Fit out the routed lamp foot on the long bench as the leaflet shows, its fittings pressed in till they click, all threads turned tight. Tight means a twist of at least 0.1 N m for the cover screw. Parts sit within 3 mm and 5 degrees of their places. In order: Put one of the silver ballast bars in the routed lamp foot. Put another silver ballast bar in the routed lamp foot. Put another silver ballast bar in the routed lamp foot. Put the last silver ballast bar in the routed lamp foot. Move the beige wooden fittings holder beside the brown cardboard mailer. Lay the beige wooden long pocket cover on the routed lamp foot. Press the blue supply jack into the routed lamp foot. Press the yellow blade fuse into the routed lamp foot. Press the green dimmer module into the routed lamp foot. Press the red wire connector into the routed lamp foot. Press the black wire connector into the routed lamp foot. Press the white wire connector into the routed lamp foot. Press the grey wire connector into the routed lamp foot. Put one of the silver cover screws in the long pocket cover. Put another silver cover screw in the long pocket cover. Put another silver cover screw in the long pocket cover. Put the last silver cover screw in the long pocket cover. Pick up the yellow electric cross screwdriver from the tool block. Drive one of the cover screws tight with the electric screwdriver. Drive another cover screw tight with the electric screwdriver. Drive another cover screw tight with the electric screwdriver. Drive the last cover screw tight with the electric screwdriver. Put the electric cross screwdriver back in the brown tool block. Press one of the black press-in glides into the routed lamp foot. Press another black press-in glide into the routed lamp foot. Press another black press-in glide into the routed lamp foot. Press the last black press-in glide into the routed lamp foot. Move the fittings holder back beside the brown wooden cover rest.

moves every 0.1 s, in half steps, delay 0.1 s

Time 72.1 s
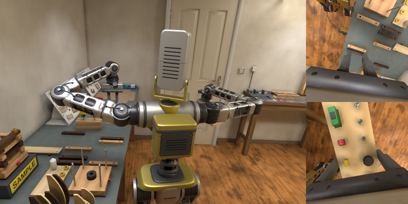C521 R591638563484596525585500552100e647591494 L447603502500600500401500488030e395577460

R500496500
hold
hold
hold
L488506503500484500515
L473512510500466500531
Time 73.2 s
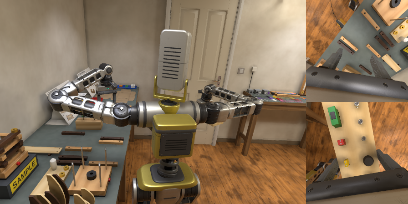C521 R591638563484596525585500553100e646591495 L435608506500600500421500439077e394583454

L447524516501432502500
L446524515501432502500
L446524515500434500500
L445526513500434500500
L445526513501432502500
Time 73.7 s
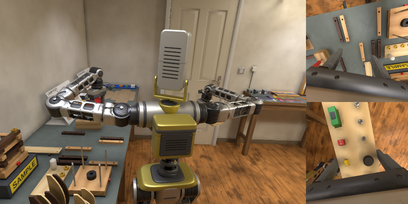C521 R591638563484596525585500553100e646591495 L420615510500600500473500404077e393588449

L445524510501432502500
L445524510500434500500
L445526510500434500500
L444526508501432502500
L445526506501432502500
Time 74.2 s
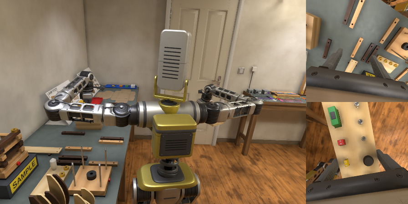C521 R591638563484596525585500553100e646591495 L406621513500600499530499404077e393590446

L445526503500434500500
L444528501500434500500
L443528499501432502500
L446526496501432502500
L446526496500434500500
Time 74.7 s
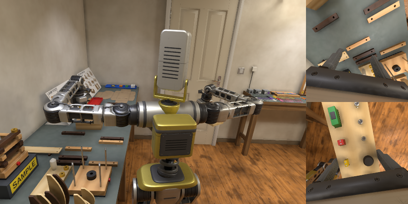C521 R591638563484596525585500553100e646591495 L390630514500600499584500446077e393592444

L446528493500434500500
L446528488501432502500
L447528483501432502500
L449528482502432499500
L450528479500434500500
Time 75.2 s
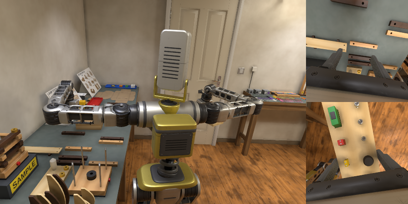C521 R591638563484596525585500553100e646591495 L375637511500600500600500507077e393593442

L449528477500434500500
L450528476501432502500
L452530475501432502500
L452530475500434500500
L452530475500434500500
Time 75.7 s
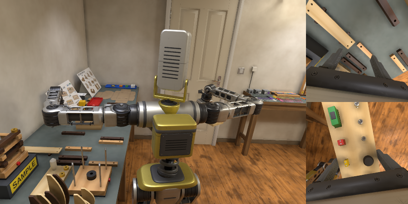C521 R591638563484596525585500553100e646591495 L362645505500600500576500565077e393594440

L453532477500432500500
L456536478500432500500
L457538479500434500500
L462540481501436502500
L473536486501446502500
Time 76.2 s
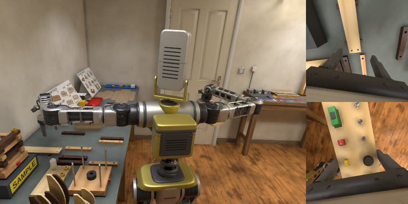C521 R591638563484596525585500553100e646591495 L350654499501600500523500597077e393594442

L485530491500462500500
L493516497500480500500
hold
hold
hold
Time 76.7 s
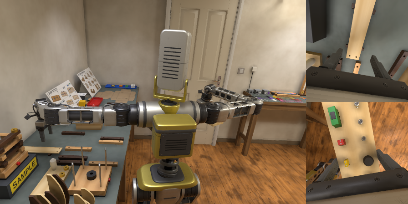C521 R591638563484596525585500553100e646591495 L347660497500600500499500600077e393594443

L499518498
L496538498
L495556496
L494566494
L494566494
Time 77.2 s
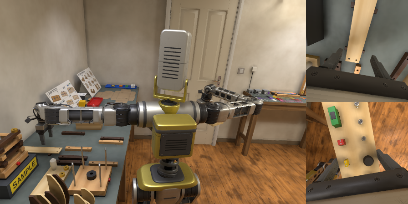C521 R591638563484596525585500553100e646591495 L346667497500600500499500600077e393595444

L495560496500498500500
L496544498
L496528498
L499514498
L500508500
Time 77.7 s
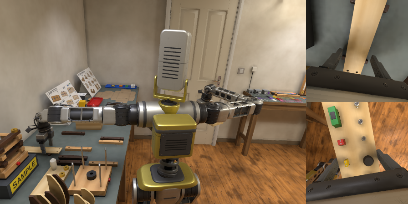C521 R591638563484596525585500553100e646591495 L345681496500600500499500600077e393598450

hold
hold
L501500497500500500470
hold
L500500500
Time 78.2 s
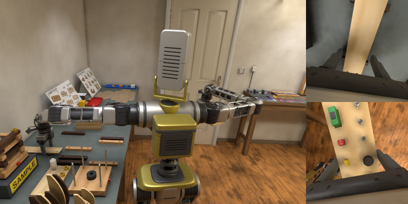C521 R591638563484596525585500553100e646591495 L345682496500600500499500600057e393598450

hold
L500496500
L500476500
L500454500
L500434500
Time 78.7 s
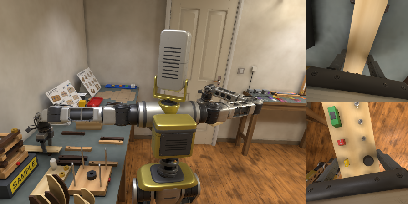C521 R591638563484596525585500553100e646591495 L345678496500600500499500600057e393597449

L503424501500502500500
L522420505500516500500
L544424511500530500500
L562432514500536500500
L573442516500536500500
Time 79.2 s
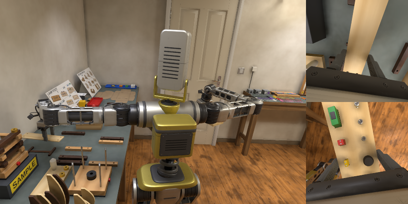C521 R591638563484596525585500553100e646591495 L354656498500600500517500599057e394594438

L580448519500536500500
L581450521499536498500
L583452520499536498500
L581452518499536498500
L581452518500536500500
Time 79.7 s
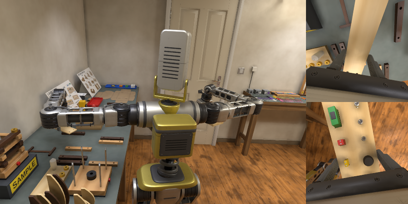C521 R591638563484596525585500553100e646591495 L375643503499600500549501587057e395593433

L583454520502536499500
L584454522499536498500
L583452520499536498500
L583452520499536498500
L581452518500536500500
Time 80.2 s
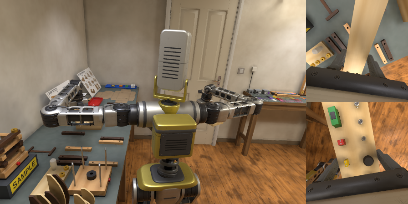C521 R591638563484596525585500553100e646591495 L398630508500600500575500566057e394592438

L583454520500536500500
L583454520501536497500
Re499500498 L581452518499536498500e498482555
L581452518500536500500e502476557
L583452520500536500500e505470562
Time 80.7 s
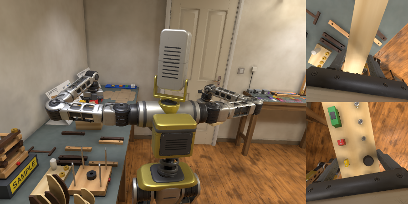C521 R591638563484596525585500553100e646591495 L418618513500600500592500540057e393590449

L583452520499536498500e510472569
L583452520499536498500
L579456517500534500500
L563462515502528499500e519468554
L546472510502520499500e514470531
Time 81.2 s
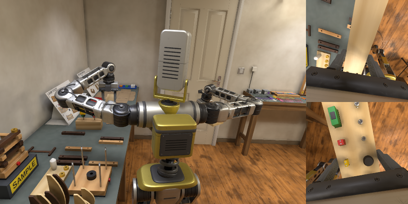C521 R591638563484596525585500553100e646592495 L441605519499600500600501506057e397580470

L524486504500510500500e508478514
L508496502500504500500
hold
hold
hold
hold
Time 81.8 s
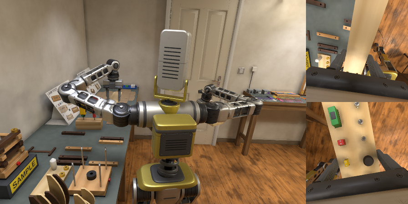C521 R591638563484596525585500553100e646592495 L444603519500600500600500501057e398577473

B498500500
B492500500
B483500500
L500498496 B473500500
B464500500
B457500499
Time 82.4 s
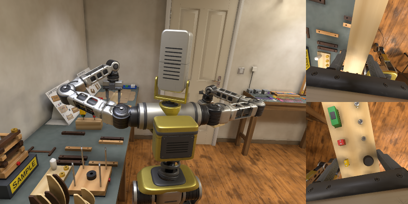C521 R592638557484596525585500553100e647592488 L445603513500600500600500501057e399577466

B450500499
B444500499
B439500500
B435500500
B432500499
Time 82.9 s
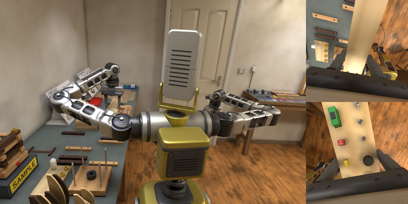C521 R597638529484596525585500552100e652592460 L450603486500600500600500501057e404578439

B431500499
B431500499
B431500500
B433500499
B436500499
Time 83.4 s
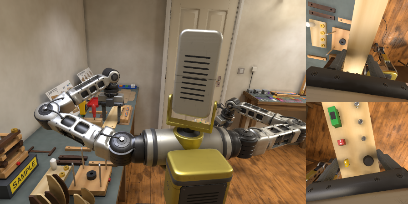C521 R603638492484596525585500552100e658592423 L456603449499600500600501501057e410578402

B441500499
B446500500
B453500500
B460500500
B468500500
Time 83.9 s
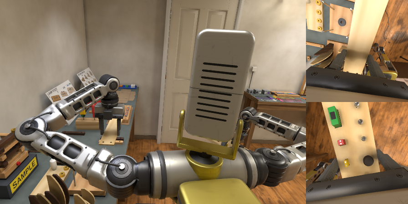C521 R608638461484596525585500552100e663592392 L461603418499600500600501500057e414578372

B476500500
B485500499
hold
B503500497
B511500491
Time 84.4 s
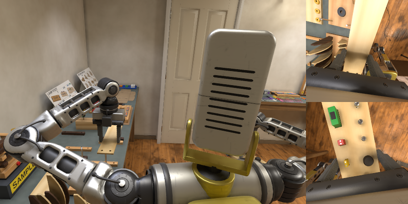C521 R610638449485595525586500552100e665592381 L463603407499600500600501500057e416578361

B518500483
B525500476
B531499470
R502498499 B538498464
L501500502 B544498458
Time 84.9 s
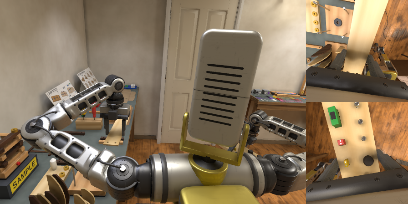C521 R616638455486596526589500546100e666592383 L466603423500600500600500493057e417578380

B550498452
B555498447
L501500502 B560497443
B563496440
B566496437
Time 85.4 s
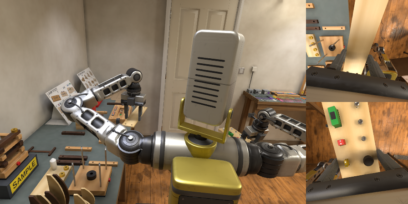C521 R636638467491596528596500529100e672592386 L483603463500600500597500475057e426577430

R502498499 B569496434
B571496432
B572495431
B572495431
B572495432
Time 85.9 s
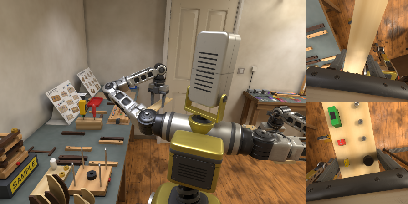C521 R668638478499596529600500501100e682592391 L520603516500600500586500450057e460577506

B571496433
B569496434
B566496437
B562496440
B558497444
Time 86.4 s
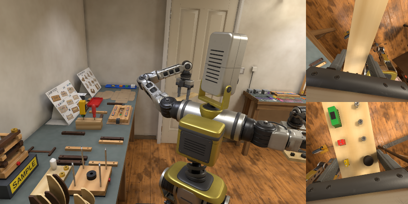C521 R699638480507596529597500477100e690592392 L565603553499600500571500430057e503577557

B554498449
B549498454
B543498459
B537499465
R497496499 B530499471
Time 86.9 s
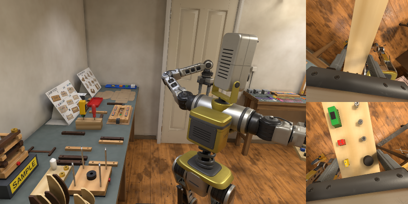C521 R721638476512596527592500460100e696592392 L602603573499600500558501418057e540577586

L496500500 B523500477
R498496501 B516500484
B509500492
hold
L496498498 B502500504
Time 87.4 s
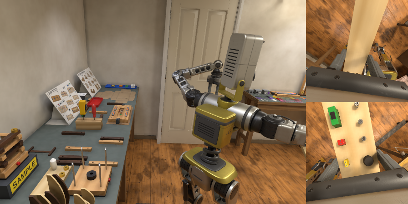C521 R728638474513596526589500454100e698592392 L616603578500600500552501415057e551578593

B505500509
B509500513
B513500517
B516500522
R499496503 L498500501 B519501526
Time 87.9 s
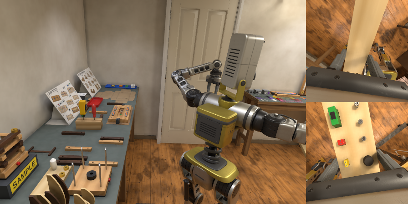C521 R731638481512596527590500457100e704592398 L614603580500600500556501417057e549578593

B521501530
B524501535
B527501540
R500498500 B530501543
B532501547
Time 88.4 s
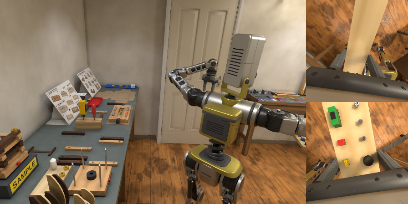C521 R737638506509596528595500469100e721592420 L609603590500600500565501424057e543578596

B535502551
B537502555
B540502558
L498500501 B542502561
R498496501 B544503564
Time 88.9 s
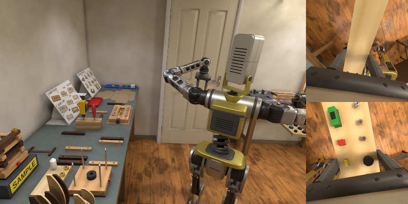C521 R741638553503596529600500490100e746592470 L598603607500600500580500440057e531578597

B546503568
R498496501 B548503571
B550503573
B552504575
L497500499 B553504578
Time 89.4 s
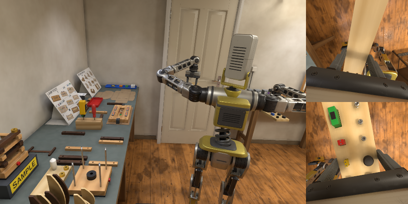C521 R732638608495596529599500517100e758592530 L579603622500600500593501463057e518578596

B555504580
R497496499 B556504582
B557504583
B557505584
B558505586
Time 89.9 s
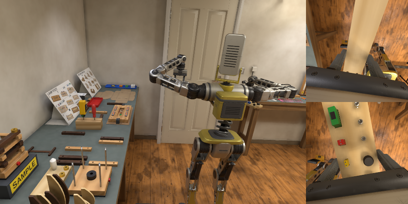C521 R704638666486596526589500546100e752592601 L554603633499600500600501493057e503578589

B559505587
B560504587
B560505587
B560505587
B559505588
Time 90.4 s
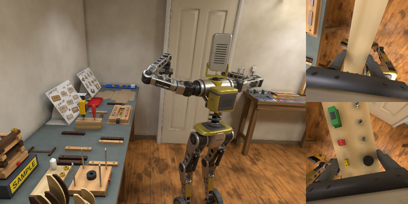C521 R656638716479596520569500572100e722592670 L525603637499600500597501526057e491578578

B559505587
B559505587
B559504586
B558504585
B557504583
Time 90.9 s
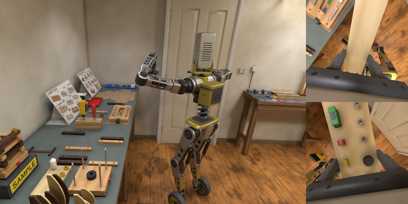C521 R601638745474596513545500589100e684592716 L498603631500600500585500553057e484578566

B556504581
B554504580
B553504578
B552504576
B550504573
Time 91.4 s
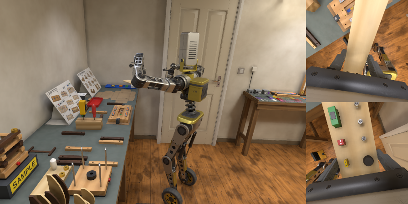C521 R531638757471596504513500599100e613592759 L472603615500600500563500578057e480578549

B548503571
R502496499 B546503568
B545503565
L500500500 B543502562
B540502559
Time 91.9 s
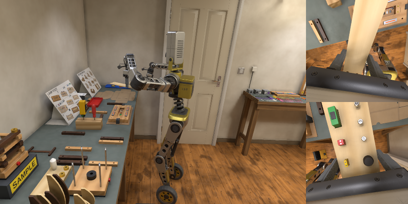C521 R477638750471596496487500599100e557592773 L456603598500600500541500591057e481578536

B537502555
B535502551
B533501547
B530501544
R503496501 B527501540
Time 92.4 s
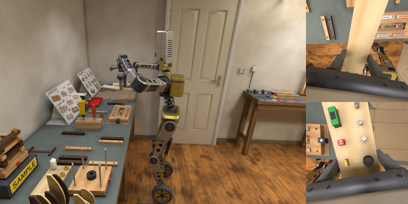C521 R441638737472596491470500595100e521592774 L448603584500600500523500597057e483578528

B524501535
B521500531
B518500527
L501498502 B515500522
B512501517
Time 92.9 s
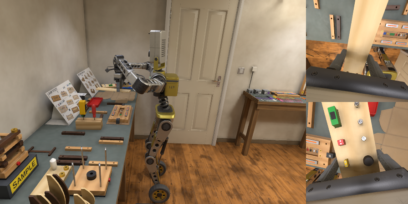C521 R416638723474596487457500590100e488592771 L444603573500600500510500600057e486578522

R503496501 L500500500 B509500513
L500500500 B506500509
B503500505
R501498502
hold
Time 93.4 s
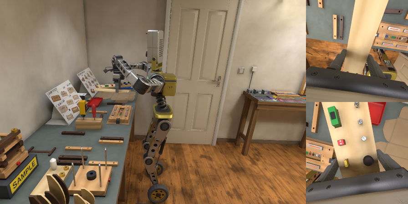C521 R410638719474596486454500589100e482592770 L443603570500600500506500600057e486578520

hold
hold
hold
R502502508500508500500
R505506516500518500500
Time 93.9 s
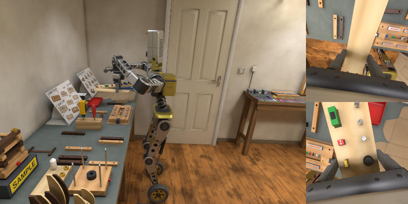C521 R410638720474596487456500590100e483592770 L443603570500600500506500600057e487578520

R506510522500526500500
R507514526500532500500
R509516530500534500500
R510516531500536500500
R510516531500536500500
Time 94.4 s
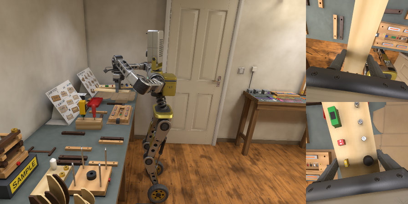C521 R412643727471596495484500599100e487593771 L443603570500600500506500600057e486578520

R509516530501534502500
R509514530501534502500
R509514530500534500500
R510516531500536500500
R510516531500536500500
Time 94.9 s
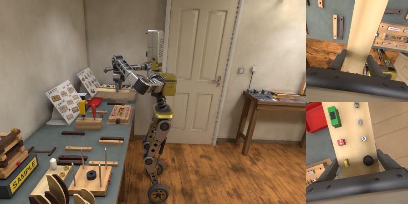C521 R414648735471596505518500598100e491594772 L443603570500600500506500600057e487578520

R509516530500534500500
R509516530500534500500
R510516531500534500500
R512516530500536500500
R511514529501536502500
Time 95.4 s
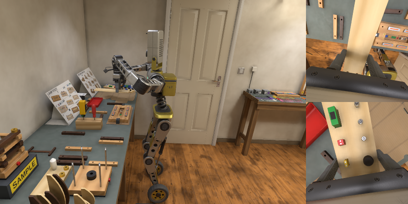C521 R417653744475596514549500587100e493594772 L443603570500600499506500600057e486578520

R511514529501534502500
R511516529500534500500
R511518529500534500500
R511518529502534499500
R511516529502536499500
